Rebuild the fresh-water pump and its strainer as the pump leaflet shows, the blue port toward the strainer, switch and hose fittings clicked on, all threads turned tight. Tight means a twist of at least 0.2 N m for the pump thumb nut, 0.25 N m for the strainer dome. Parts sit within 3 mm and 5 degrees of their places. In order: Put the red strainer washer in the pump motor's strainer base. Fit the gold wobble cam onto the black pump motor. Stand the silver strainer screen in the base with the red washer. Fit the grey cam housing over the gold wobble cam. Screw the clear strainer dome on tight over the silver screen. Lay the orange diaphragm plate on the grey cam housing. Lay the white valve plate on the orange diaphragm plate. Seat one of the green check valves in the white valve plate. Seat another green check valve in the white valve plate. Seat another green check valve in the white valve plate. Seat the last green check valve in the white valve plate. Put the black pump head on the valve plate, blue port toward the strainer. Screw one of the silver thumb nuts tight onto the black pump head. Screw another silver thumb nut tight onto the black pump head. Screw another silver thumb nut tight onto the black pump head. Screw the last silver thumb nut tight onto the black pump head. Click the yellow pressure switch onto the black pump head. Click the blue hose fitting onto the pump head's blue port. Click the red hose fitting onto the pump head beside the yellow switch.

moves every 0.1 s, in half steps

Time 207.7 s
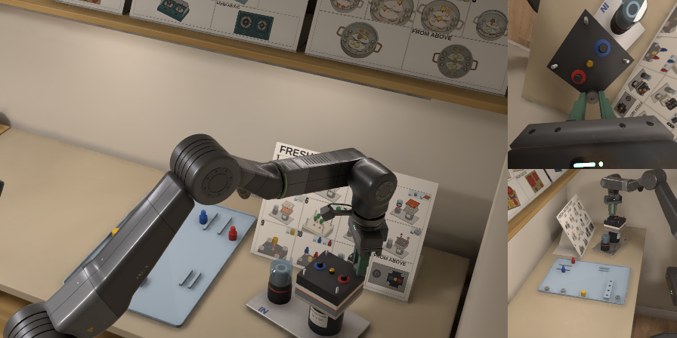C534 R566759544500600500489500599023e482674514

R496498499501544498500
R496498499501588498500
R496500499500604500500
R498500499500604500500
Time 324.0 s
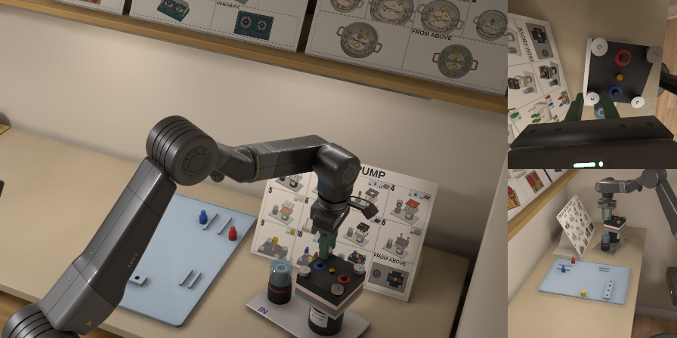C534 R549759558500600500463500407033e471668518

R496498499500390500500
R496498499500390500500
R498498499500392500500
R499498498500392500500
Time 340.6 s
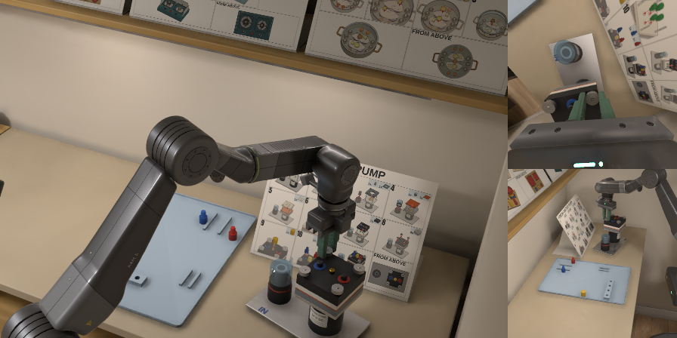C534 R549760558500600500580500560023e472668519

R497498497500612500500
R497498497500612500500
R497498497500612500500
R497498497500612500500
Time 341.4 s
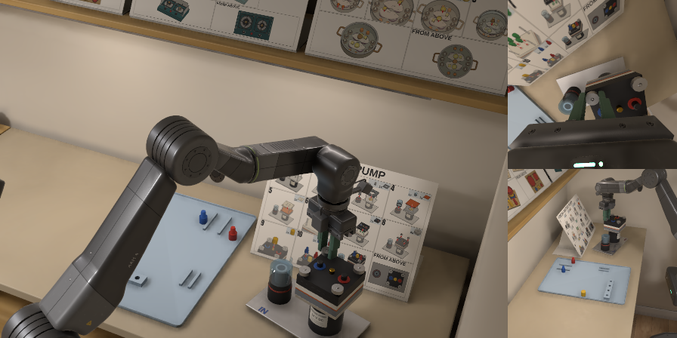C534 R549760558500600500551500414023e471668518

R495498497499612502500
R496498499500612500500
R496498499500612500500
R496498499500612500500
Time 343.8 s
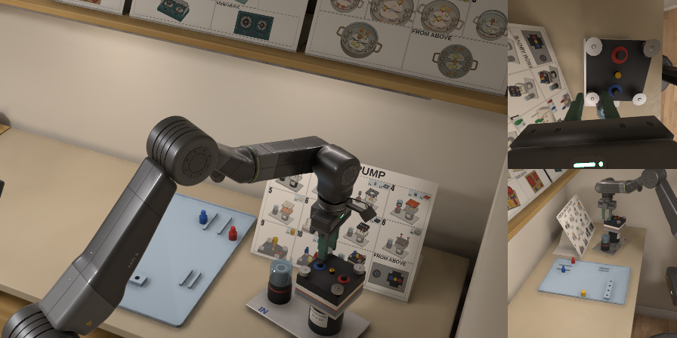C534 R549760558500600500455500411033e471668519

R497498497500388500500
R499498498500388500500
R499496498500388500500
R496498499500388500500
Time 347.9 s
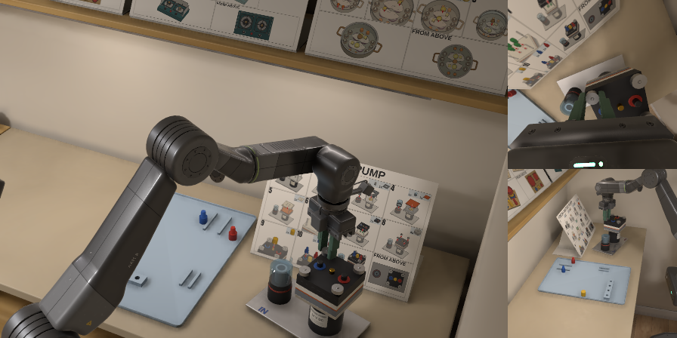C534 R549760558500600500547500412023e471668518

R496498499500602500500
R496498499500602500500
R496498499500604500500
R496498499500604500500
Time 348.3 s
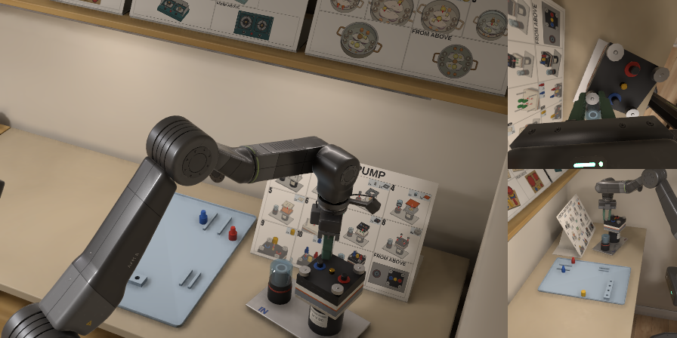C534 R549760558500600500472500404023e471668518

R496498499500602500500
R496498499500598500500
R496498499500584500500
R496498499500568500500
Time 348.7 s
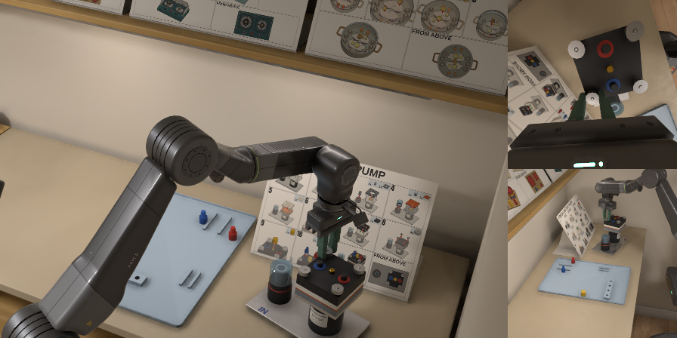C534 R549760558500600500420500441023e471668519

R496498499500560500500
R496498499500556500500
R496498499502536501500
R497498497502516501500
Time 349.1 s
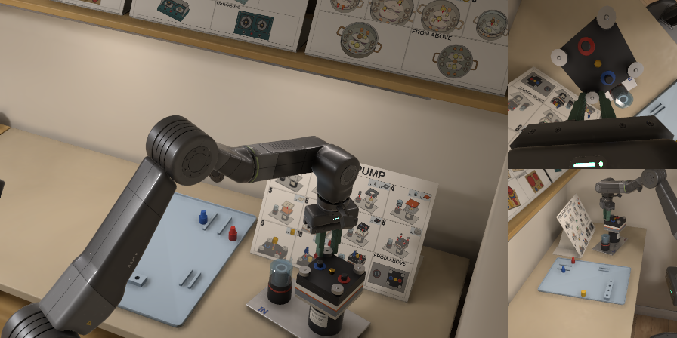C534 R549760558500600500406500467024e471668519

hold
hold
R497498497498502499511
hold
hold
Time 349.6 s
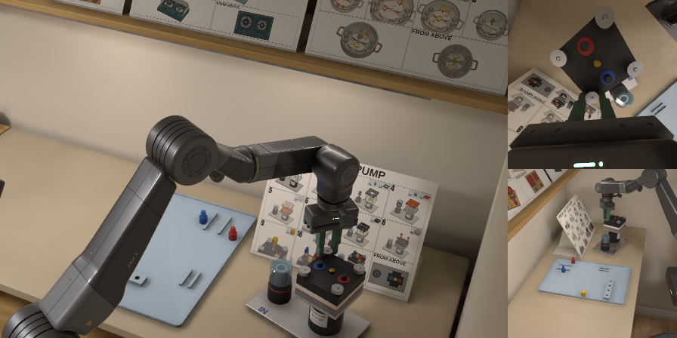C534 R549760558500600500405500468024e471668519

hold
hold
hold
R499496498
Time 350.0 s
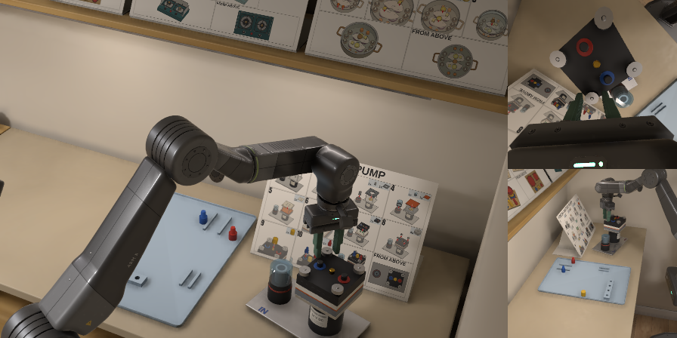C534 R549760558500600500405500469035e471668519

R499486498
R494474500
R470466511500498500500
R442468524
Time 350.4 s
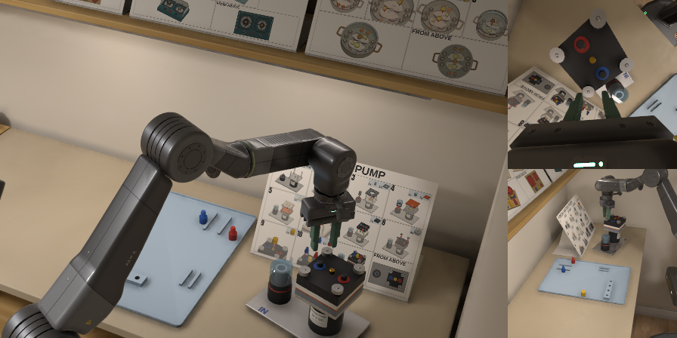C534 R545755560500600500405500468035e469666518

R417484534500496500500
R405504539500494500500
R400516542500494500500
R402522543502494501500
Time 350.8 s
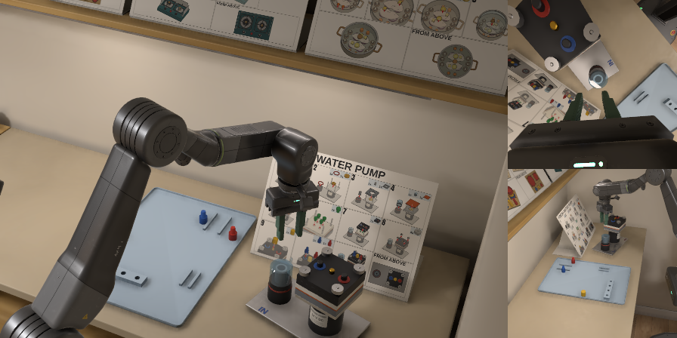C534 R525756569500600500407500464035e458659519

R403524541502494501500
R401524540500494500500
R400522542500494500500
R402524543499494502500
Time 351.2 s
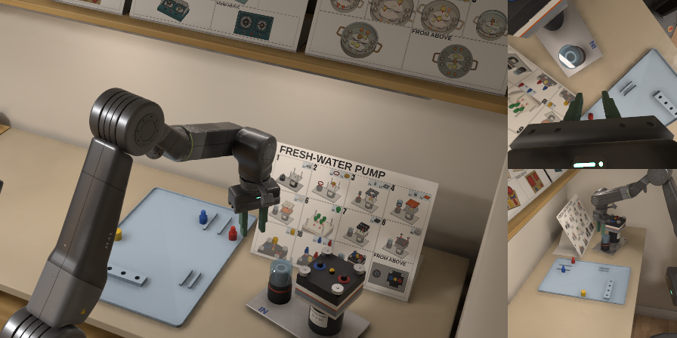C534 R504762578500600500408500460035e447656522

R403526541499494502500
R403526541502494501500
R403524541502494501500
R403524541
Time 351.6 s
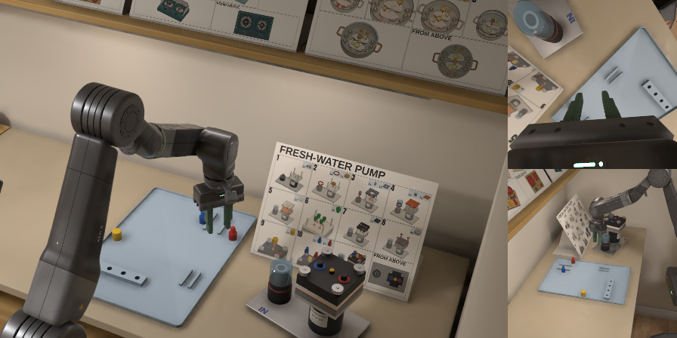C534 R484768587500600500410500456035e438655526

R402526543500496500500
R402524543500494500500
R403524541500494500500
R403524541502494501500
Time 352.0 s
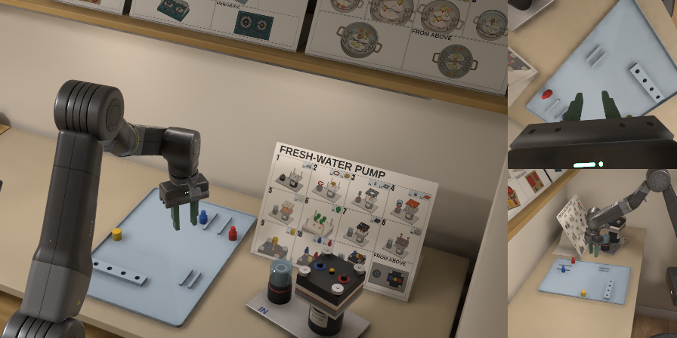C534 R463773597501600500412500453035e429657532

R403526541501494502500
R403526541501494502500
R404524543500494500500
R404524541500494500500
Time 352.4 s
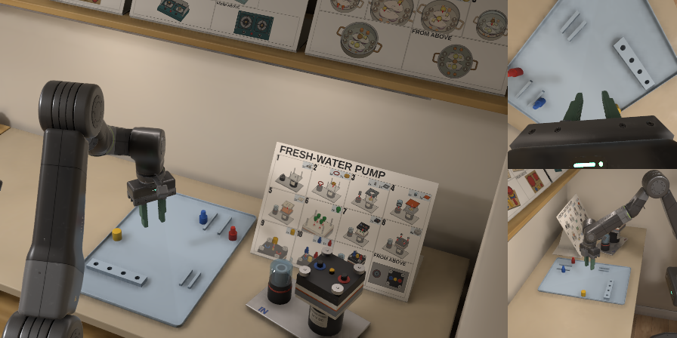C534 R442779606500600499414500449035e420660538

R404526541502494501500
R405526539502494501500
R412528537500494500500
R423534532499494502500
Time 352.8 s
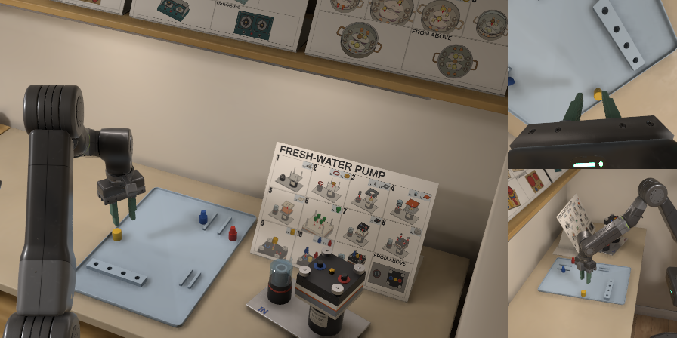C534 R422785614501600499416500445035e409665545

R451532522
R477526508
R494514500
R499504498
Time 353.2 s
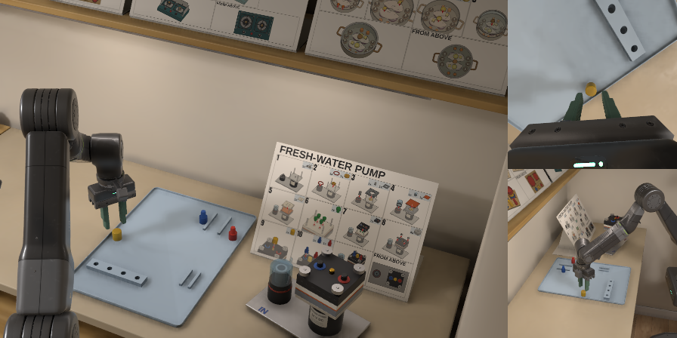C534 R417791617500600499417500445035e406669549

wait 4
R503498497
hold
hold
hold
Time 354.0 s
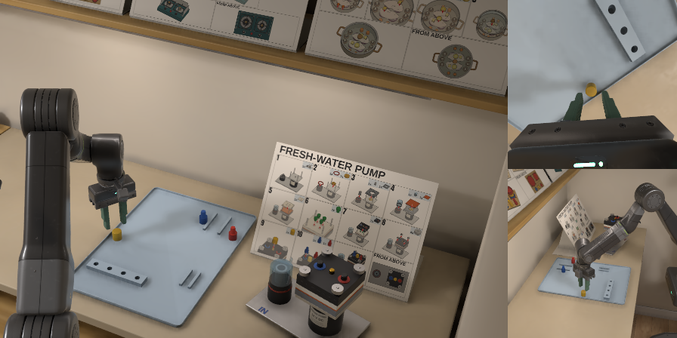C534 R417790617500600500417499445035e406669549

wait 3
R502512501
R504524501
R504530501
R502528501
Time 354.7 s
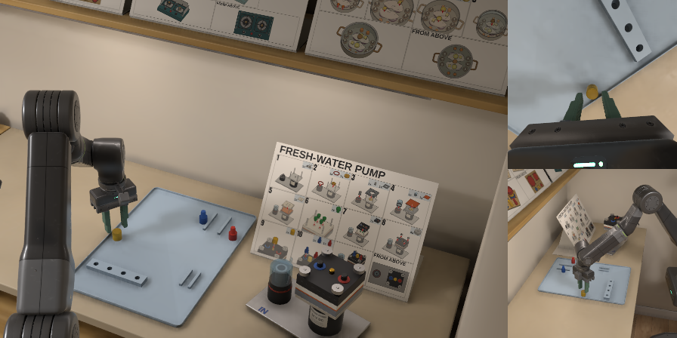C534 R418795617500600500417499445035e406672551

R501522498
R501516498502502499500
R501510498
R501504498500500500465
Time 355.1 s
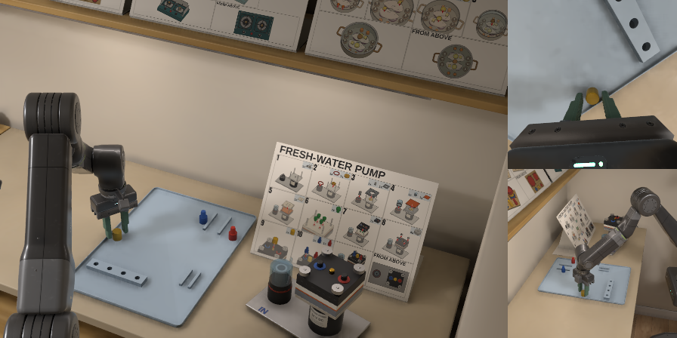C534 R418799617500600500416500445035e406674553

hold
hold
hold
hold
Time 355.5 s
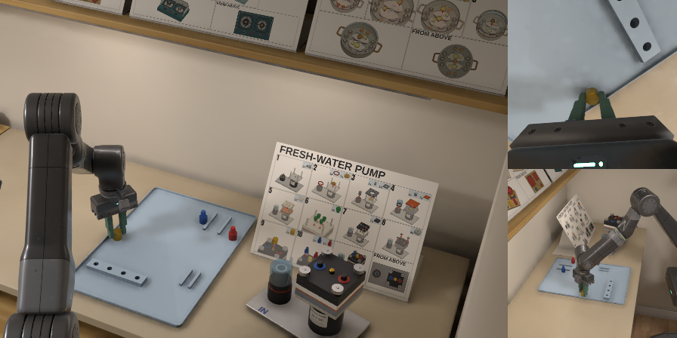C534 R418799617500600500417500445023e406674553

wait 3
R503482497
R510466492
R532454480
R556450467
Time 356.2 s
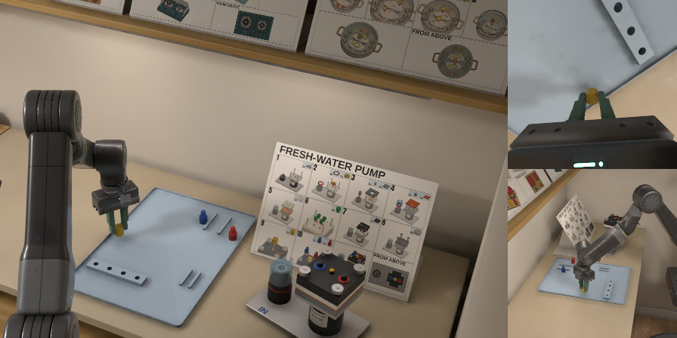C534 R421793616500600500417500445023e408670550

R575454458
R585462452
R588466447
R588466447
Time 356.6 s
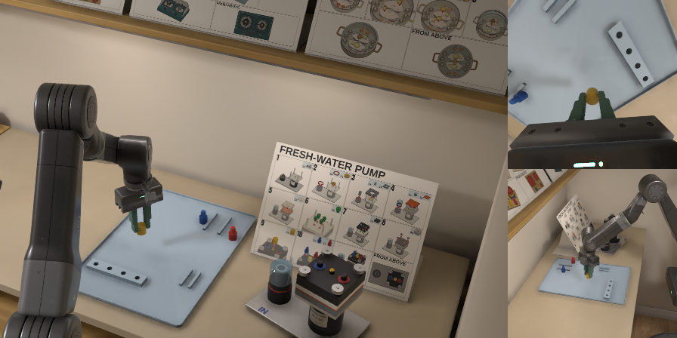C534 R438785606500600500417500445023e417662541

R588466449
R588466449
R588466449
R588466447
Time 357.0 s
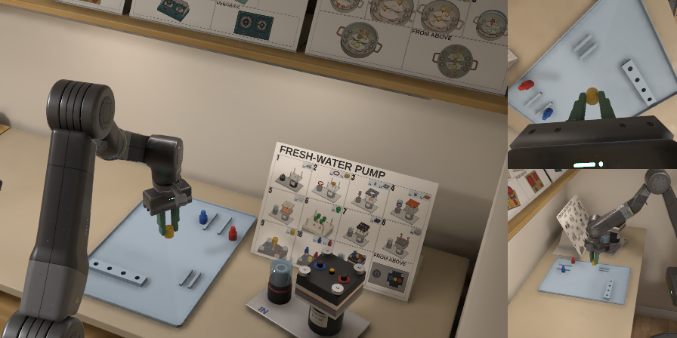C534 R457778595500600500417500445023e426657533

R588466449
R588466449
R588468449
R588466449
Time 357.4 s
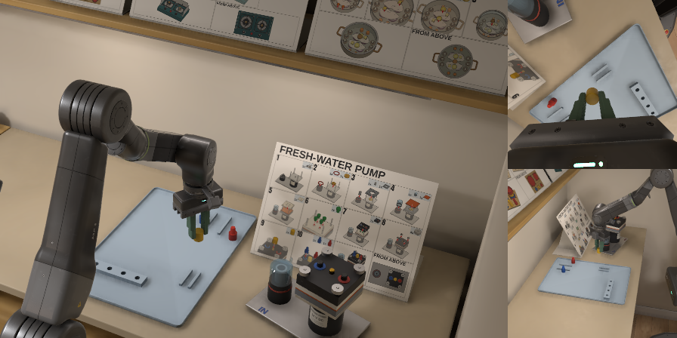C534 R476771584500600500417500445023e434654525

R587466451
R588466449
R588468449
R588466449
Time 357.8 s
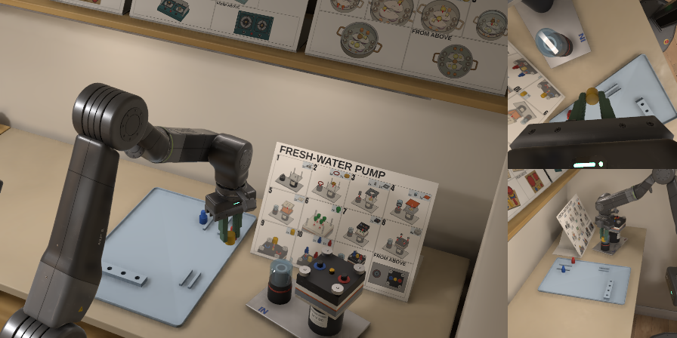C534 R496764574500600500417500445023e442653519

R586466448
R586466448
R585466450
R586466448
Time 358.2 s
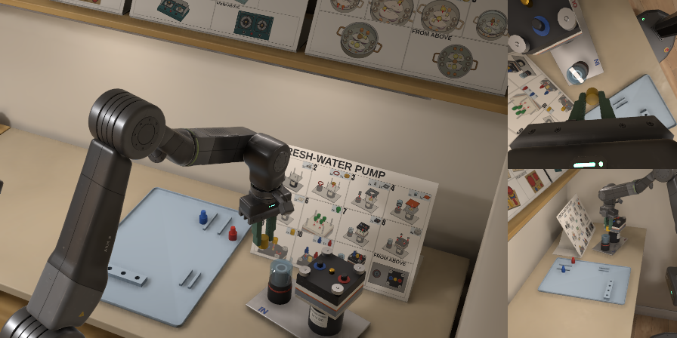C534 R515757563500600500417500445023e450653514

R586468448
R588470449
R588474449
R586482448
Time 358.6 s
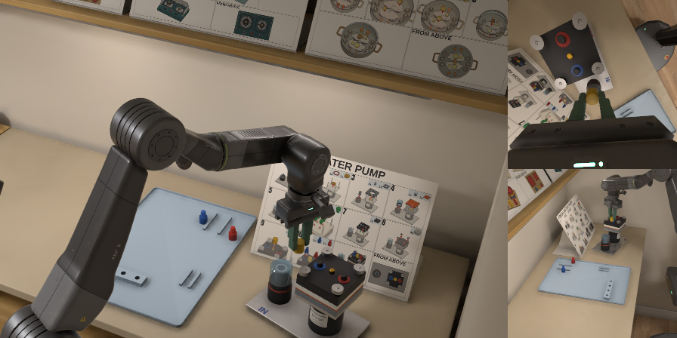C534 R534750552499600500417500445023e459656511

R581492451
R571504457
R547514471
R522520485
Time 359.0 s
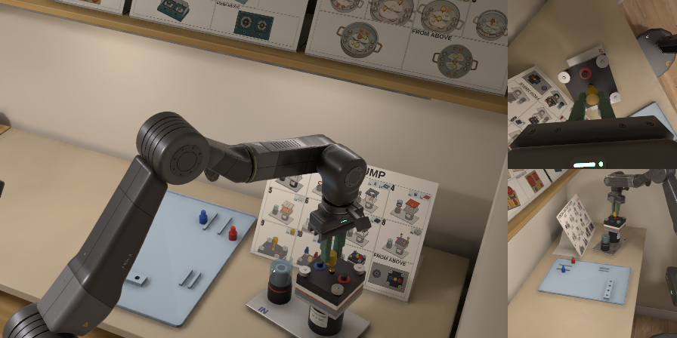C534 R550751543499600500416500445023e469662510

R505512495
R499502498
hold
hold
